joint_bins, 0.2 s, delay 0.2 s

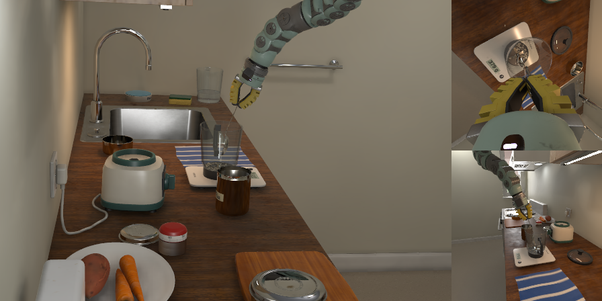R joints 53 -2 28 13 79 -15 54, 174 -341 1151, 16 -35 -92, 46 -80 39, 0. Torso joints 1095. Camera 1712 709 1563, -78 -55 -29, -59 81 6

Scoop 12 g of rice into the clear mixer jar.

128 128 128 128 128 128 128 0 128
